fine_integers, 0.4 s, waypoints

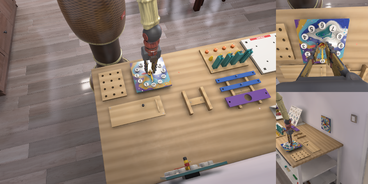R 472 -271 72, 1 0 -100, 83 56 0, 26. Base. Camera 617 -806 884, -18 41 -89, 94 34 -3
47250,-27113,7224,14671,27709,-5,2637,0,0,0

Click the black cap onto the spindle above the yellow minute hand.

47446,-28461,9467,14670,27709,-3,2634,-17,-14,1
